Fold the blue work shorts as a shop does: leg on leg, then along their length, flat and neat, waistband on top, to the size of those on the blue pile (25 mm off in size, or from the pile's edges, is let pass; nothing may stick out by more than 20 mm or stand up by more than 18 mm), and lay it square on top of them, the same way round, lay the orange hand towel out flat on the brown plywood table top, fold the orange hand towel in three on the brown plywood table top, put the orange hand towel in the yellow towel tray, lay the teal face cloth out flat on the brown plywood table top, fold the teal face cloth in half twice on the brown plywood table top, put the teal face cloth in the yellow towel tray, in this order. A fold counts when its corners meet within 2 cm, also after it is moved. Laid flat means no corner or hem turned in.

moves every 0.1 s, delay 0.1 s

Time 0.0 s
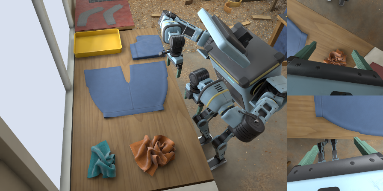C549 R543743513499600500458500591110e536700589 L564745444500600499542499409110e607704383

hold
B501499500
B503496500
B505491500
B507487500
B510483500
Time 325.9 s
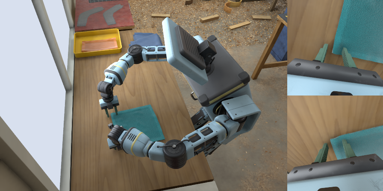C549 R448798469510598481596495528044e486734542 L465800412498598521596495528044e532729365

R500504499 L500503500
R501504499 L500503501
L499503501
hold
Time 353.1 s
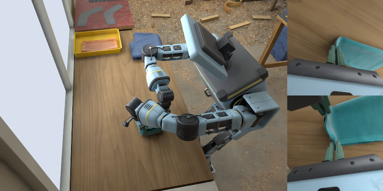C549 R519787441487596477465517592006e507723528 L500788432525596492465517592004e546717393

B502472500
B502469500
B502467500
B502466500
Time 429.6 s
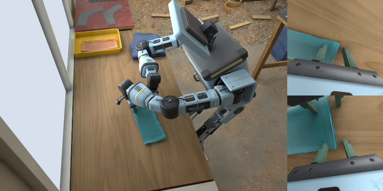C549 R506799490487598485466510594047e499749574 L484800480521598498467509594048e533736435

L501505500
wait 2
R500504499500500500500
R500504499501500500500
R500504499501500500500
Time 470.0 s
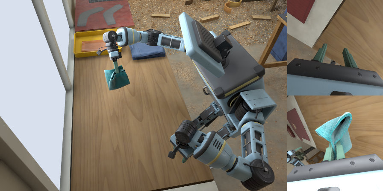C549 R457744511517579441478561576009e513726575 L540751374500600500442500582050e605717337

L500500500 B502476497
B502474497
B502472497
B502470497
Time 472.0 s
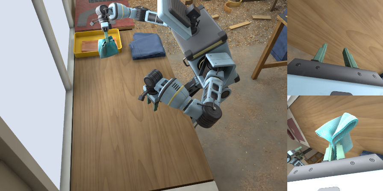C549 R434744591514579440482561577009e494726651 L510751450501600500447500585050e573716408

B503460496
B503462496
B502462496
B502462497
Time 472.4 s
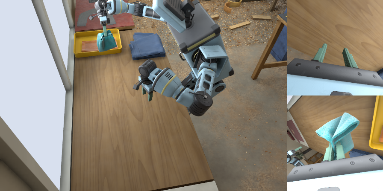C549 R429744610513579440483561577009e490726669 L503751467501600500448500585050e566716425

B503463497
B503464496
B503466496
B502467497
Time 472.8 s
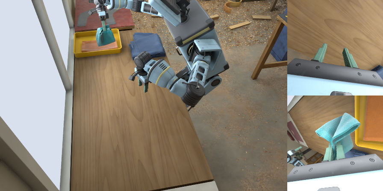C549 R425744627512579440484561577009e486726685 L497751484501600500449500586050e560716441

B502468497
B502470497
B502472497
B502473497
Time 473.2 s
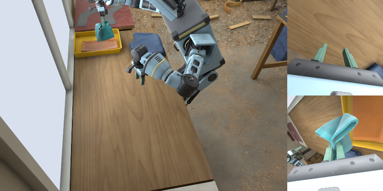C549 R422744642512579440484562577009e483726700 L493750498501600500449500586050e554716455

B502474497
B502476498
B502478498
B502480498
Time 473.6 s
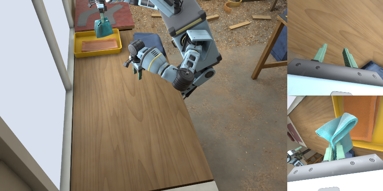C549 R419744654511579439485562577009e481726712 L489750509501600500450500587050e550716466

B501482498
B501485499
B501487499
R500500499 B501489499
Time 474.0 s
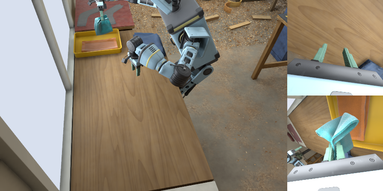C549 R417744662511579439485562577009e479726720 L486750517500600500450500587050e547716474

B501491499
B500493499
B500495499
B500497500
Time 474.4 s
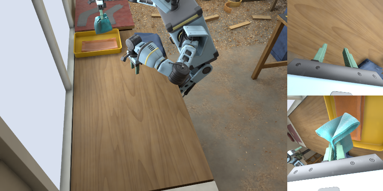C549 R416744666511579439486562577009e479726724 L485751521501600500451500587050e546716478

hold
hold
hold
hold
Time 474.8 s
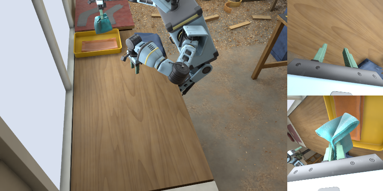C549 R416744666511579439486562578009e478726725 L485751521500600500451500587050e546716479

hold
hold
hold
hold
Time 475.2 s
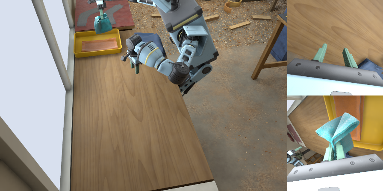C549 R416744666511579439486562578009e478726725 L485751521500600500451500587050e546716479

hold
hold
hold
hold
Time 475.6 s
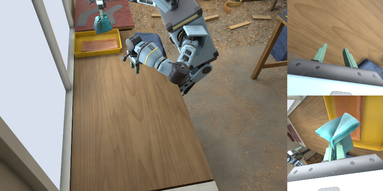C549 R416744666511579439486562578009e478726725 L485751521500600500451500587050e546716479

hold
hold
hold
hold
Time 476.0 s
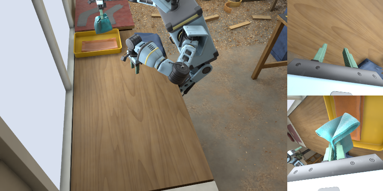C549 R416744666511579439486562578009e478726725 L485751521500600500451500587050e546716479

hold
hold
R500500501
R500502504
R499505508500502500500
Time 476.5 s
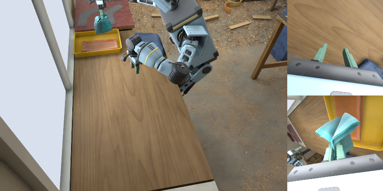C549 R416744666511579439486561578009e478726725 L485751521500600500451500587050e546716479

R499509512
R499513515500503499500
R499514515500503499500
R499515512500503500500
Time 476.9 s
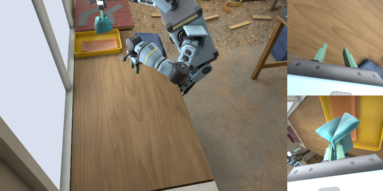C549 R416748671510579439488561578009e480728728 L485751521500600500451500587050e546716479

R499516510
R499517508
R499519507
R499520506
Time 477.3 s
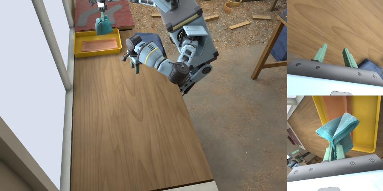C549 R415755675508579439490561578009e482731730 L485750521500600500451500587050e546716479

R500521504
R500520501
R500519497
R501516494501501500500
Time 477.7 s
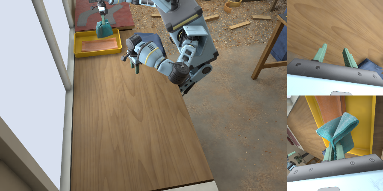C549 R415764677508579439490561578009e484734731 L485751521500600500451500587050e546716479

R502514489502501500500
R502510486503500500500
R502506485503500500500
R502502487
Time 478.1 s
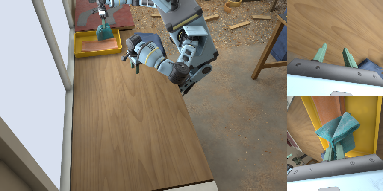C549 R416770673508581441490559580009e483737730 L485750521500600500451500587050e546716479

R501500492501500500500
hold
hold
R500500501500501500500
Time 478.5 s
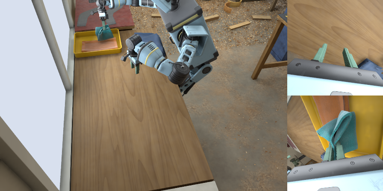C549 R416771669508582443489558581010e483737729 L485751521500600500451500587050e546716479

hold
hold
hold
hold
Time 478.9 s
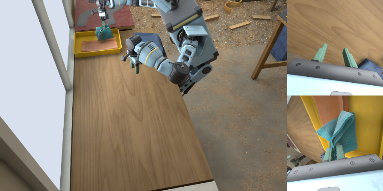C549 R416771669507582443490558581010e483737729 L485751521500600500451500587050e546716479

R500502497503500500500
R501504493506500501500
R501506489508500501500
R502507487510500501500
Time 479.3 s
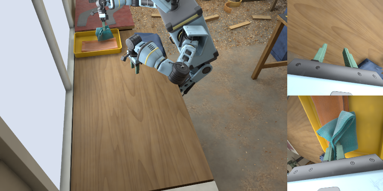C549 R416772667507585448489553584010e482737729 L485751521500600500451500587050e546716479

R502507486512500502500
R502508486513500502500
R502508487513500502500
R502508487514500502500
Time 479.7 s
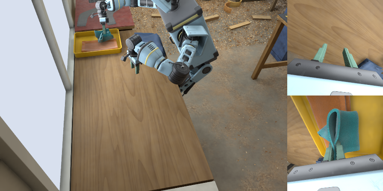C549 R417775661505593463488537592010e479735724 L485751521501600500451500587050e546716479

R501508487514500502500e490492483
R502508487515500502500
R502509488515500502500
R502509489514500502500
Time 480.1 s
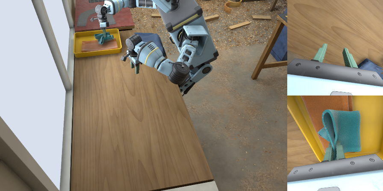C549 R418779656502599484487516598009e475733717 L485750521500600500451500587050e546716479

R501508490515500502500
R501508491515500502500
R501509491514500502500
R501508492514499502500
